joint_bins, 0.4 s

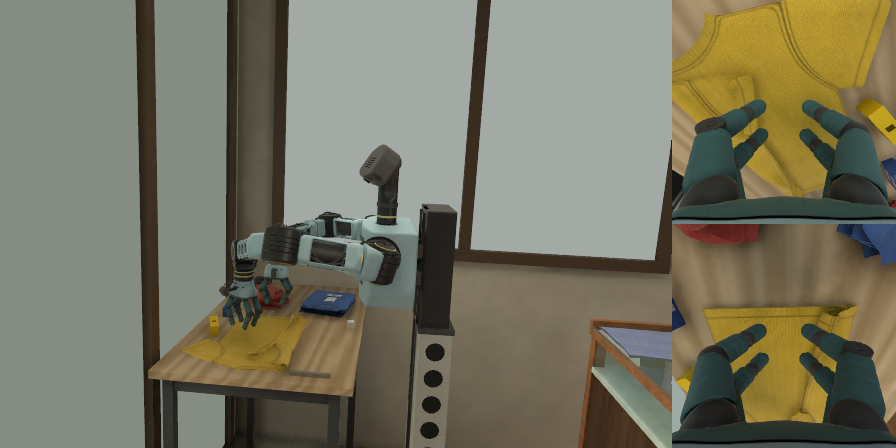R joints 86 53 -90 116 86 -87 -115, 425 -180 880, 0 1 -100, -100 4 0, 35, tips 19 -26 131, 19 26 131, -19 26 131, -19 -26 131. L joints 105 28 -112 96 -78 75 32, 476 90 891, 0 0 -100, 85 -53 0, 36, tips 19 26 131, 19 -26 131, -19 -26 131, -19 26 131. Torso joints 641. Base. Camera 106 1585 1450, 6 -99 -16, -100 -7 4

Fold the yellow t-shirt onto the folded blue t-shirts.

127 128 128 128 127 129 128 81 128 128 128 128 128 128 128 128 128 128 128 128 127 128 128 128 127 127 128 84 128 128 128 128 128 128 128 128 128 128 128 128 104 128 128 128
